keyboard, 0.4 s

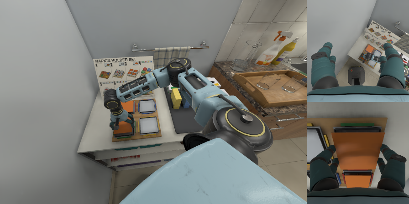R -177 546 299, 0 100 0, -99 0 -12, 97, tips 19 -56 131, 19 57 132, -19 57 131, -19 -56 132. L -282 -107 195, -37 77 52, 77 -6 63, 112, tips 19 66 131, 19 -66 131, -19 -66 131, -19 66 131. Base. Head -41 49. Camera 602, 0 75 66, 100 0 0

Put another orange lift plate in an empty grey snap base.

R> d1 f6 w1 x15
